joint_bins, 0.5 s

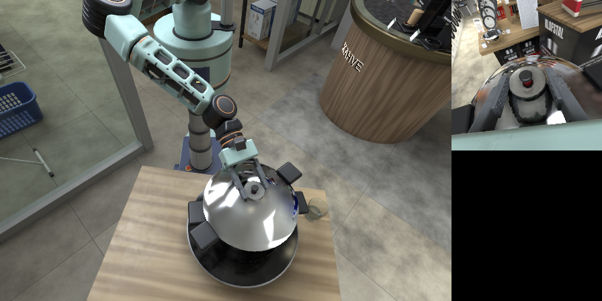R joints 30 81 64 99 6 -36 106, 762 208 288, 83 41 -37, 45 -89 2, 53. Torso joints 478. Camera 1029 104 815, -60 5 -80, 1 100 5

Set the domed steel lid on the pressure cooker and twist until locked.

114 129 128 130 148 79 135 137 128
